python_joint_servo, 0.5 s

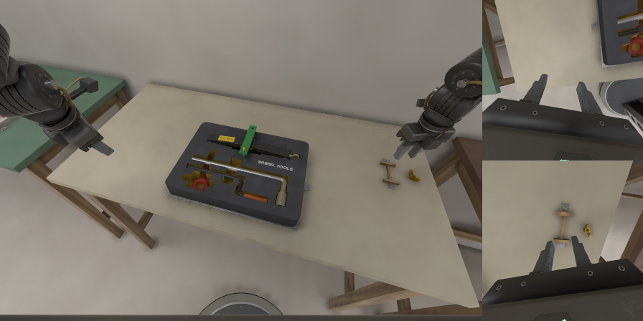R joints 111 51 -129 84 -68 9 -63, 553 -512 110, 7 -9 -99, 6 -99 9, 34. L joints 129 52 -124 127 -71 -4 -60, 497 360 220, 37 6 -93, -61 -74 -29, 58. Torso joints 765. Base. Head 0 50. Camera 127 0 596, 64 0 -77, 0 -100 0
right.servo_j([1.941, 0.896, -2.260, 1.458, -1.191, 0.158, -1.095])
right.gripper.move(0.034)
left.servo_j([2.248, 0.900, -2.158, 2.223, -1.242, -0.077, -1.045])
left.gripper.move(0.058)
torso.move(0.765)
base.move(0.000, 0.000, 0.000)
head.move(0.001, 0.881)

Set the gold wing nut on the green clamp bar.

right.servo_j([1.768, 0.937, -2.236, 1.108, -1.156, 0.321, -1.495])
left.servo_j([2.251, 0.902, -2.158, 2.223, -1.243, -0.075, -1.046])
torso.move(0.764)
